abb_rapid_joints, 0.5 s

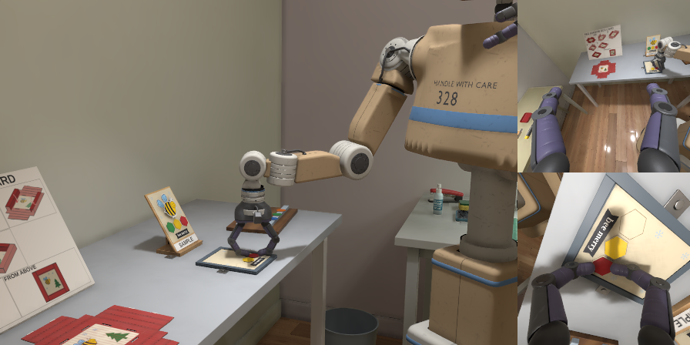R joints 24 5 4 72 28 -97 -9, 422 -368 7, 0 -1 -100, 91 -41 0, 20, tips 0 -20 130, 0 17 130. L joints 95 71 -24 142 -79 19 -148, 347 238 537, 67 -58 -46, -71 -67 -21, 126, tips 0 75 146, 0 -74 147. Torso joints 633. Base. Camera 1108 801 484, -51 -84 -19, -86 52 0
T_ROB_R: MoveAbsJ [23.7,5.3,3.7,72.0,28.4,-96.5,-9.3], vmax, fine, tool0;
T_ROB_R: g_MoveTo 20.2;
T_ROB_R: Set_thumb [0.0,-20.2,129.9];
T_ROB_R: Set_index [0.0,16.5,130.4];
T_ROB_L: MoveAbsJ [94.7,71.4,-24.2,141.8,-79.1,19.0,-147.9], vmax, fine, tool0;
T_ROB_L: g_MoveTo 126.1;
T_ROB_L: Set_thumb [0.0,74.6,146.0];
T_ROB_L: Set_index [0.0,-74.1,146.5];
Set_torso [632.7];
Set_base [0.0,0.0,0.0];

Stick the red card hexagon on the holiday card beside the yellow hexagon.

T_ROB_R: MoveAbsJ [23.7,5.2,3.8,71.7,28.4,-96.2,-9.3], vmax, fine, tool0;
T_ROB_R: g_MoveTo 36.9;
T_ROB_R: Set_thumb [0.0,-27.6,130.1];
T_ROB_R: Set_index [0.0,26.9,130.3];
T_ROB_L: MoveAbsJ [94.7,71.4,-24.1,141.8,-79.1,19.1,-147.9], vmax, fine, tool0;
Set_base [-0.1,0.1,0.0];
